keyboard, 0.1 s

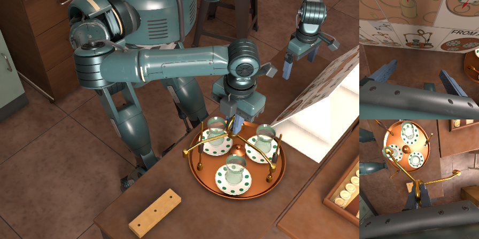R 120 806 654, -1 100 -1, 75 0 -67, 9. L 372 988 1046, 0 100 1, -77 1 -64, 110. Base. Camera 1119, -1 77 64, 100 1 0

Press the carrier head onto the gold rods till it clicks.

R> d9 w22 x9
